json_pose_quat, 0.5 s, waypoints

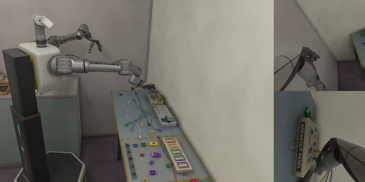R 785 -410 68, 1 -80 -60, 100 -3 5, 0, tips 18 39 122, 19 60 123, 7 49 67, -11 47 60. L 636 224 334, 0 0 -100, -100 0 0, 104, tips 9 10 133, 25 -112 135, 7 -113 135, -11 -113 131. Base. Camera -545 -1464 901, 65 63 -42, 71 -70 5
{"right": {"position": [0.785, -0.410, 0.068], "rotation": [0.326, 0.650, 0.616, -0.303], "gripper": 0.000, "thumb": [0.018, 0.039, 0.122], "index": [0.019, 0.060, 0.123], "middle": [0.007, 0.049, 0.067], "ring": [-0.011, 0.047, 0.060]}, "left": {"position": [0.636, 0.224, 0.334], "rotation": [0.001, 0.707, -0.707, -0.001], "gripper": 0.104, "thumb": [0.009, 0.010, 0.133], "index": [0.025, -0.112, 0.135], "middle": [0.007, -0.113, 0.135], "ring": [-0.011, -0.113, 0.131]}, "base": [0.000, 0.000, 0.000]}

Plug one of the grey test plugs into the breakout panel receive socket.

{"right": {"position": [0.784, -0.410, 0.058], "thumb": [0.019, 0.049, 0.118], "index": [0.020, 0.052, 0.119], "middle": [0.007, 0.049, 0.068]}, "left": {"position": [0.636, 0.224, 0.335]}}
